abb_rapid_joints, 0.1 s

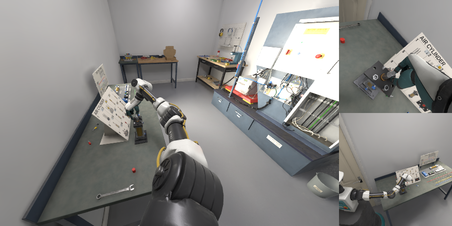R joints 34 67 61 89 -94 -64, 412 -616 1037, 1 0 -100, 73 69 1, 2, tips 14 33 125, 17 56 127, 6 45 70, -10 42 62, -21 40 57. Torso joints 391. Base. Head -74 35. Camera 22 -92 1510, 21 -79 -58, -96 -27 1
MoveAbsJ [33.9,66.6,61.1,89.1,-93.6,-64.5], vmax, fine, tool0;
g_MoveTo 2.3;
Set_thumb [13.9,33.5,124.6];
Set_index [16.5,56.3,126.6];
Set_middle [6.1,45.2,69.9];
Set_ring [-9.9,42.4,62.0];
Set_little [-21.2,40.4,56.5];
Set_torso [390.8];
Set_base [0.0,0.0,0.0];
Set_head [-74.5,34.8];

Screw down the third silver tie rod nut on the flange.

MoveAbsJ [33.9,66.7,61.2,89.1,-93.6,-64.5], vmax, fine, tool0;
g_MoveTo 5.8;
Set_thumb [15.9,29.5,123.6];
Set_index [15.5,60.3,125.6];
Set_middle [6.0,45.1,69.9];
Set_ring [-9.9,42.3,62.1];
Set_little [-21.5,40.4,55.7];
Set_head [-74.4,34.9];
